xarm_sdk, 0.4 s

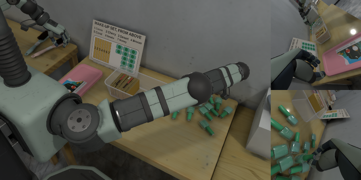R 608 -355 69, 22 -2 -98, 7 100 0, 4, tips 13 28 104, 13 50 105, 5 37 57, -8 34 51. L 399 281 175, 1 0 -100, -47 88 -1, 23, tips 12 -22 104, 18 -57 105, 4 -57 106, -11 -57 102. Base. Camera -146 -520 795, 57 41 -71, 57 -82 -1
right.set_servo_cartesian([608.3, -355.5, 69.3, -179.7, 12.5, 176.3])
right.set_gripper_position(38)
right.move_thumb(13.3, 27.6, 103.9)
right.move_index(13.1, 50.3, 105.0)
right.move_middle(4.9, 37.3, 57.0)
right.move_ring(-8.4, 33.7, 50.8)
left.set_servo_cartesian([398.6, 281.2, 174.6, -179.6, 0.3, -152.0])
left.set_gripper_position(238)
left.move_thumb(12.2, -21.7, 104.2)
left.move_index(17.7, -56.7, 105.1)
left.move_middle(3.7, -57.0, 105.7)
left.move_ring(-10.7, -56.8, 102.3)
base.move(0.0, 0.0, 0.0)

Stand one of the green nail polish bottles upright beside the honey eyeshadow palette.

right.set_servo_cartesian([608.4, -355.8, 82.3, -179.7, 12.5, 176.3])
right.set_gripper_position(0)
right.move_thumb(14.3, 39.2, 100.5)
right.move_index(15.1, 39.3, 101.1)
right.move_middle(5.0, 37.3, 53.9)
right.move_ring(-8.4, 34.7, 47.9)
left.set_servo_cartesian([398.7, 281.4, 174.5, -179.5, 0.3, -152.0])
left.set_gripper_position(244)
left.move_thumb(12.5, -21.0, 104.2)
left.move_index(17.7, -56.7, 105.2)
left.move_ring(-10.7, -56.3, 102.3)
